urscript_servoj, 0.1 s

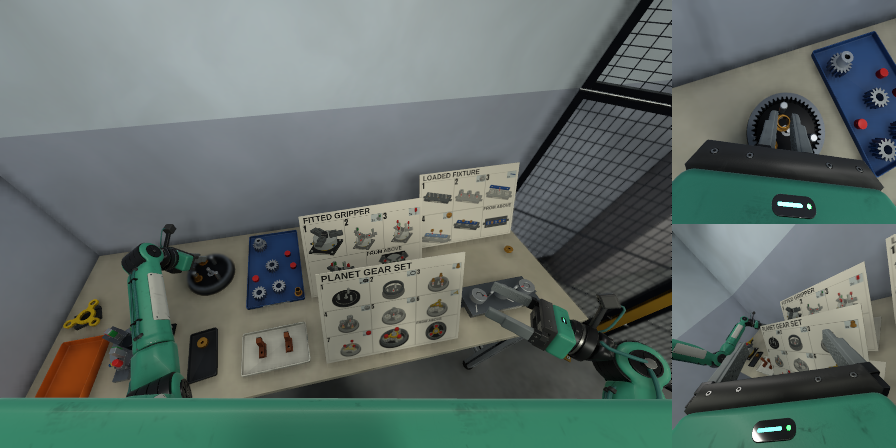R joints -30 18 36 124 -69 72 -47, 364 -341 330, 61 79 -10, 69 -58 -43, 110. L joints 14 13 27 80 33 -74 129, 627 482 98, 57 -21 -80, -35 -94 0, 18. Torso joints 903. Base. Camera 131 0 833, 67 0 -75, 0 -100 0
servoj([-0.5284, 0.3180, 0.6367, 2.1695, -1.1964, 1.2612, -0.8170]) # right
rq_move(0) # right
servoj([0.2527, 0.2224, 0.4703, 1.3889, 0.5704, -1.2864, 2.2497]) # left
rq_move(212) # left
set_torso([0.903])
set_base([0.000, 0.000, 0.0000])

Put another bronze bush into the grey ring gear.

servoj([0.2987, 0.2164, 0.4494, 1.3312, 0.5477, -1.2609, 2.2521]) # left
rq_move(254) # left
set_base([0.000, 0.000, -0.0003])
